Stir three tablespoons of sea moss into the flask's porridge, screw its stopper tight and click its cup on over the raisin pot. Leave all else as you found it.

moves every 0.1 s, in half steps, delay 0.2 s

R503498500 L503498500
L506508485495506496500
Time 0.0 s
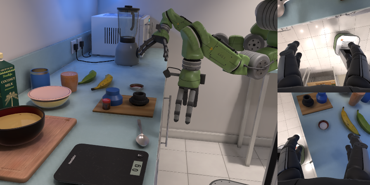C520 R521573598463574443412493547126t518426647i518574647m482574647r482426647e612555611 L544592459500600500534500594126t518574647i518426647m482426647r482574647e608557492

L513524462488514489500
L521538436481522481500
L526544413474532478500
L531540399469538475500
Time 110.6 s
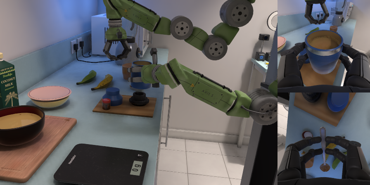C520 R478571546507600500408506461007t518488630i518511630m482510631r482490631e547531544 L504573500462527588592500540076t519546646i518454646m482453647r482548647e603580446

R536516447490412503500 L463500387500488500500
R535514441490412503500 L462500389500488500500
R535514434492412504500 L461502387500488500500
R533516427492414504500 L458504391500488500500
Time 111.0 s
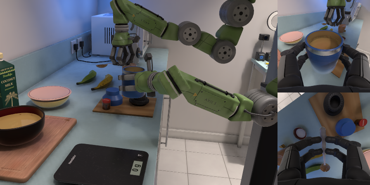C520 R486575535506600497453500412007t518488630i518511630m482510631r482490631e555536541 L497573475454527585588500548076t519546646i518454646m482453647r482548647e599578440

R532518419492412504500 L454506393500488500500
R527522411491412506500 L452508396500488500500
R526526403491414506500 L448512398499488502500
R525530397491414509500 L443516402499486502500
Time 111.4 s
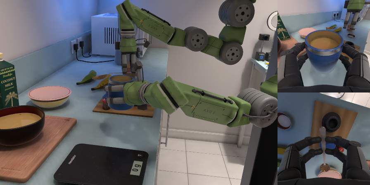C520 R492579518505600494519494402007t518488630i518511630m482510631r482490631e561541535 L487575451447527581584499555076t519546646i518454646m482453647r482548647e591575431

R525534394491414509500e509526464 L440520409498488499500
R526538393491416509500 L447520430498490499500
R525542394492418511500e507520463 L458514452499492502500
R526550396492422511500 L471512472499494502500
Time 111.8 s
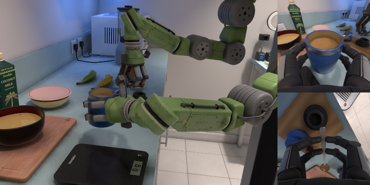C520 R498587495504600492575491435007t518488630i518511630m482510631r482490631e563548528 L474580430442527576579500561076t519546646i518454646m482453647r482548647e580569421

R526552400493428510500 L481504486
R521544424494448508500 L492502497498496499500
R513534448495466506500
R510530463495474504500
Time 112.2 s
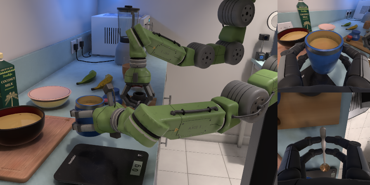C520 R503599470503599489599496489007t518488630i518511630m482510631r482490631e565557517 L467583424439527574577500564076t519546646i518454646m482453647r482548647e573564416

R510528470496480502500
R507524483498488503500
R504518498
R503516502
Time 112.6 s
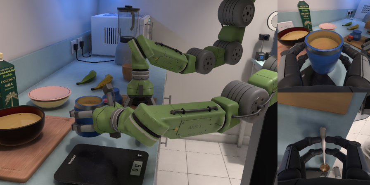C520 R505606463503599488600498505007t518488630i518511630m482510631r482490631e565561514 L467583424438528574577500564076t519546646i518454646m482453647r482548647e574564416

R502514504 L503494502
R502510504
R502504504
hold
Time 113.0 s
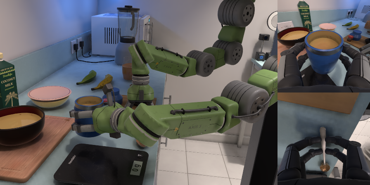C520 R505609463503599488600498505007t518488630i518511630m482510631r482490631e565563514 L467583424438528574577500564076t519546646i518454646m482453647r482548647e574564416

R503500502
hold
hold
hold
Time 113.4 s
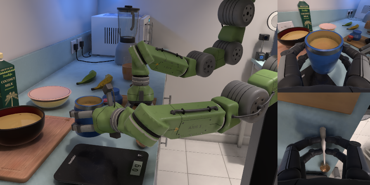C520 R505610463502599487600498505007t518488630i518511630m482510631r482489631e565563515 L467583424438528574577500564076t519546646i518454646m482453647r482548647e574564416

hold
R501500506 L504496505
R500500507 L503496507
hold
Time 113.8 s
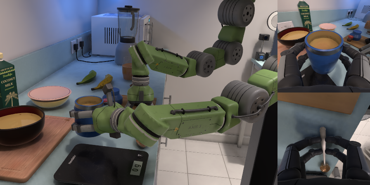C520 R505610463502599487600498505007t518488630i518511630m482510631r482489631e565563515 L467583424438528574577500564076t519546646i518454646m482453647r482548647e574564416

L502494504
hold
hold
hold
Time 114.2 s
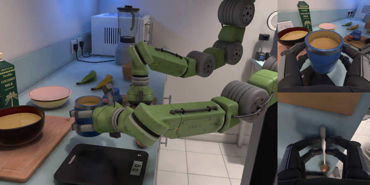C520 R504610463503599487600498505007t518488630i518511630m482511631r482490631e565563515 L467583425438528574577500564076t519546646i518454646m482453647r482548647e574564417

hold
Rt500501499i500496497m500498499r500504497
Rt500501500i500499500m500499500r500501500
Rt500499500i500501500m500501500r500499500
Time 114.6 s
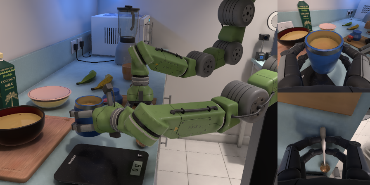C520 R504610463503599487600498505007t518488630i518511630m482511630r482489631e565563515 L467583425438528574577500564076t519546646i518454646m482453647r482548647e574564417

Rt500498500i500502500m500502500r500498500
Rt500497500i500503500m500503500r500497500
Rt500497500i500503500m500503500r500497500
Rt500494500i500507500m500508500r500492500
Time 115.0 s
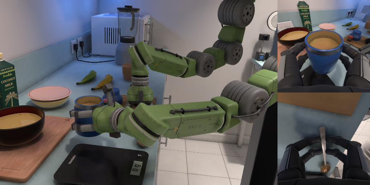C520 R504610463503599488600498505010t518486630i518512630m482512631r482488631e565563515 L467583425438528574577500564076t519546646i518454646m482453647r482548647e574564417

Rt500490500i500511500m500512500r500488500
hold
hold
hold
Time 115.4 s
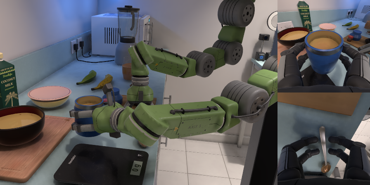C520 R504610463502599488600498505027t518478630i518521630m482521631r482479631e565563515 L467583425438528574577500564076t519546646i518454646m482453647r482548647e574564417

hold
hold
hold
hold
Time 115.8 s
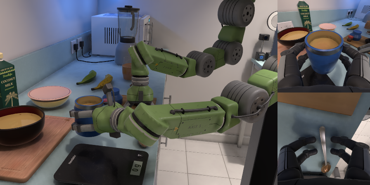C520 R504610463502599488600498505034t518475630i518524630m482525631r482475631e565563515 L467583425438528574577500564076t519546646i518454646m482453647r482548647e574564417

hold
hold
R503496502
R503490502
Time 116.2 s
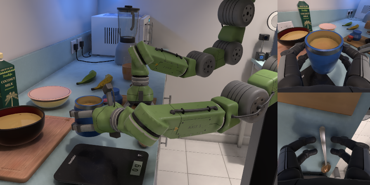C520 R504610463502599488600498505034t518475630i518524630m482525631r482475631e565563515 L467583425438528574577500564076t519546646i518454646m482453647r482548647e574564417

R502482504
R502472504
R503462502
R503456502
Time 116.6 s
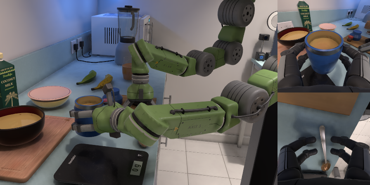C520 R504607463502599488600498505034t518475630i518524630m482525631r482475631e565562515 L467583425438528574577500564076t519546646i518454646m482453647r482548647e574564417

R503462502
R502472504
R502480504
R502488501
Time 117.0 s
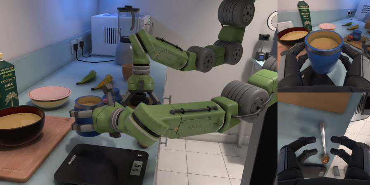C520 R505599463502599488600498505034t518475630i518524630m482525631r482475631e564557514 L467583425438528574577500564076t519546646i518454646m482453647r482548647e574564417

hold
hold
hold
hold
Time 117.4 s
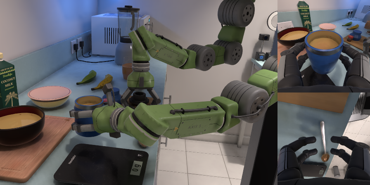C520 R504598463503599488600498505034t518475630i518524630m482525631r482475631e564556514 L467583425438528574577500564076t519546646i518454646m482453647r482548647e574564417

Rt500497504i500504504m500503503r500497503
Rt500490510i500516513m500515512r500485512
Rt500468517i500533517m500533517r500467517
Rt500458512i500541511m500541511r500459511
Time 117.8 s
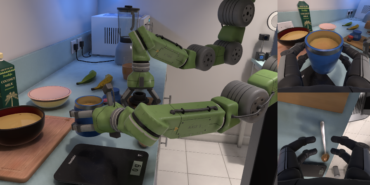C520 R504598463502599488600498505044t519470635i518530636m482530636r482470636e564556514 L467583425438528574577500564076t519546646i518454646m482453647r482548647e574564417

Rt500469505i500528504m500528504r500472504
Rt500483499i500516499m500516499r500484499
hold
Rt500497499i500503499
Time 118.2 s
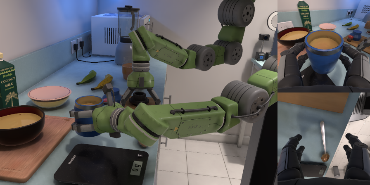C520 R504598463502599488600498505126t519429648i518571647m482571647r482429647e564556514 L467583425438528574577500564076t519546646i518454646m482453647r482548647e574564417

Rt500501500i500500499m500499500r500500499
R507492500498516499500t500507500i500494500m500493500r500506500
R512488494498536496500t500512500i500488500m500488500r500512500
R514484495496556492500t500510499i500488500m500489500r500512500
